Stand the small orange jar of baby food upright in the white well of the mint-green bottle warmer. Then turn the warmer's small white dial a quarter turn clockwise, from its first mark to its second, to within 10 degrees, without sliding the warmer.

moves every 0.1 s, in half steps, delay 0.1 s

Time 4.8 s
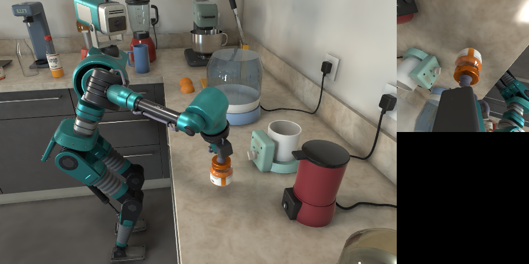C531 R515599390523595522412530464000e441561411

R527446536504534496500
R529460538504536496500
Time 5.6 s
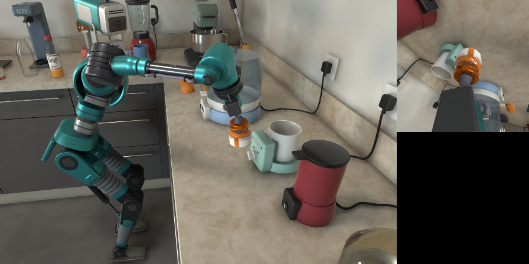C531 R529584407538592507408536517000e442548418

R533474540501536492500
R537476537499534492500
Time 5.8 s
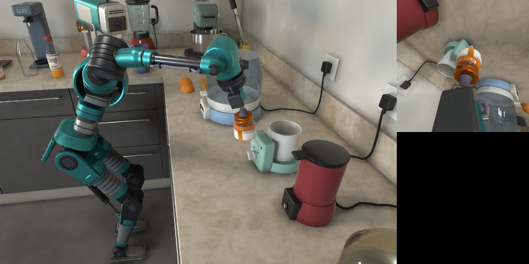C531 R532581412541591502413539529000e444544421

R541480537500534494500
R551482534500534494500
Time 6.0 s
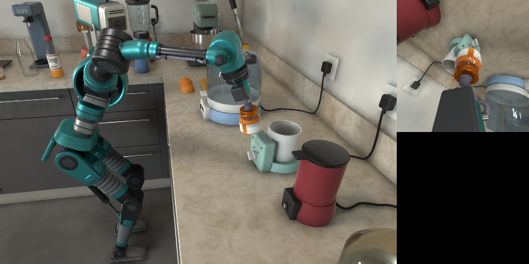C531 R537579416543590497418540540000e447541425

R561486532500532494500
R574496527500528494500
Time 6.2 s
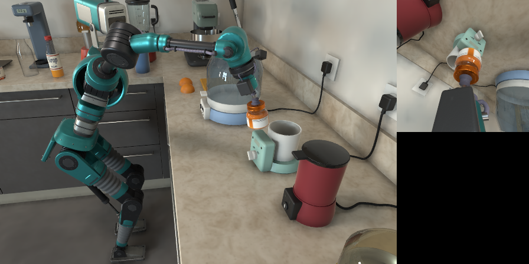C531 R543578419543590491424541550000e454540431

R582504520500522496500
R575508512498516496500
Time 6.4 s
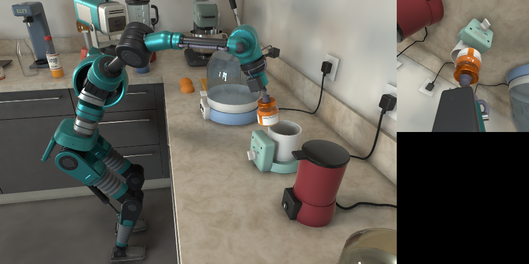C531 R552578422543589488429542557000e463544437

R561506508498512496500
R532502504
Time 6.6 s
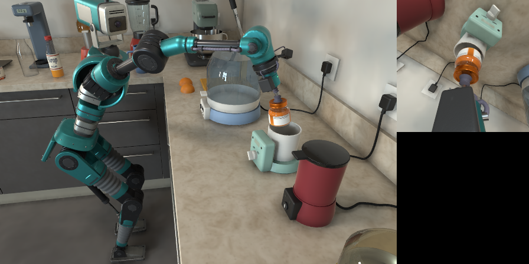C531 R559579423543589485432543560000e471551442

R510500501
hold
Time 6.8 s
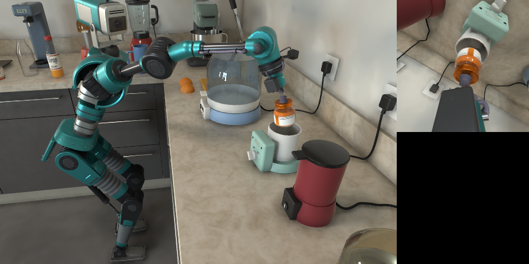C531 R561579423543589485433543560000e472553443

hold
hold
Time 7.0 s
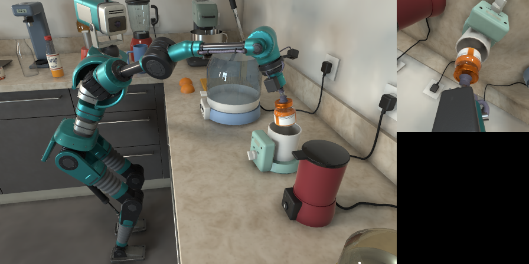C531 R561579423543589485433543560000e472553443

R502516498502500500500
R504532496502500502500
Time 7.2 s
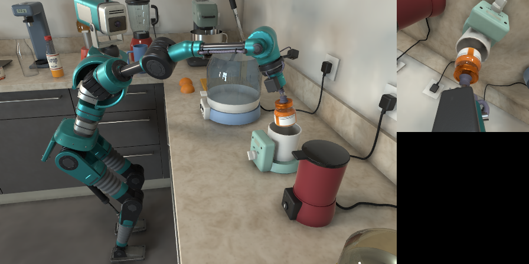C531 R561581423543589485433543560000e473553443

R506542496502500504500
R506542498502500504500
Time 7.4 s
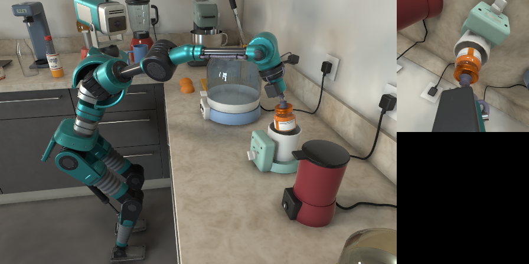C531 R561585423542590486432541561000e474556443

R506544498
R504544498500500502500
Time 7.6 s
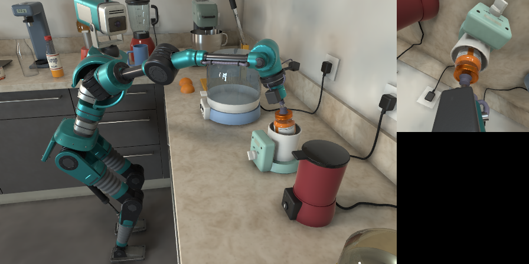C531 R562590422541590486432540561000e474558442

R502542500502500504500
R502540500502500504500
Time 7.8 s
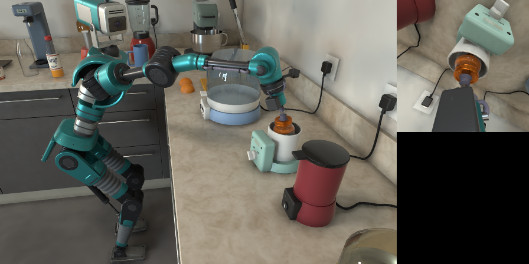C531 R562594422539591487431539561000e474559442

R502534498500500504500
R502530500500500504500
